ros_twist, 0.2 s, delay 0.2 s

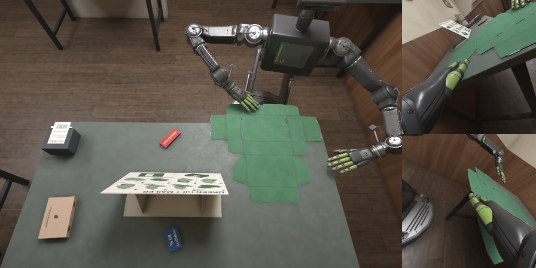R 314 -213 755, 2 13 -99, 23 96 13, 31, tips 55 103 75, 27 144 96, 4 154 102, -18 145 97, -40 121 88. L 563 308 774, 11 -27 -96, -44 85 -30, 29, tips 55 -104 75, 27 -143 97, 4 -153 102, -17 -145 98, -40 -123 85. Base. Camera 1069 -276 1763, -45 -10 -89, -22 97 1

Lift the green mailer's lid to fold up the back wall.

right_twist: {linear: {x: -0.002, y: 0.002, z: -0.052}, angular: {x: 0.00, y: 0.00, z: 0.00}}
right_gripper: {position: 0.030}
right_thumb: {thumb_x: 0.000, thumb_y: 0.000, thumb_z: 0.000}
right_index: {index_x: 0.000, index_y: 0.000, index_z: 0.000}
right_middle: {middle_x: 0.000, middle_y: 0.000, middle_z: 0.000}
right_ring: {ring_x: 0.000, ring_y: 0.000, ring_z: 0.000}
right_little: {little_x: 0.000, little_y: 0.000, little_z: 0.000}
left_twist: {linear: {x: 0.082, y: -0.056, z: -0.068}, angular: {x: -0.24, y: -0.09, z: -0.31}}
left_gripper: {position: 0.030}
left_thumb: {thumb_x: 0.000, thumb_y: 0.000, thumb_z: 0.000}
left_index: {index_x: 0.000, index_y: 0.000, index_z: 0.000}
left_middle: {middle_x: 0.000, middle_y: 0.000, middle_z: 0.000}
left_ring: {ring_x: 0.000, ring_y: 0.000, ring_z: 0.000}
left_little: {little_x: 0.000, little_y: 0.000, little_z: 0.000}
cmd_vel: {linear: {x: 0.000, y: 0.000}, angular: {z: 0.00}}
